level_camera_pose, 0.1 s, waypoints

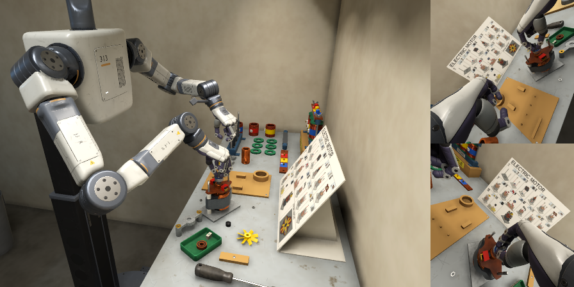R 7 496 896, 3 100 6, 100 -3 3, 1, tips 16 39 123, 23 55 124, 6 55 122, -10 42 57, -21 41 52. L 33 465 1119, 0 100 0, -73 0 69, 10, tips 17 -29 106, 17 -65 108, 6 -44 74, -10 -40 66, -22 -39 60. Base. Camera 644, 0 39 92, 100 1 0
R502624474503600506600497503001t500500500i500500500m500500500r500500500l500500500 L508616530500600500427500569010t500500500i500500500m500500500r500500500l500500500 B500500500

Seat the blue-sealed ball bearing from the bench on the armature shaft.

R502628474495600501600505503006t499499500i501502501m500504504r500499503l500499504 L509617530500600500428500569011t500499500
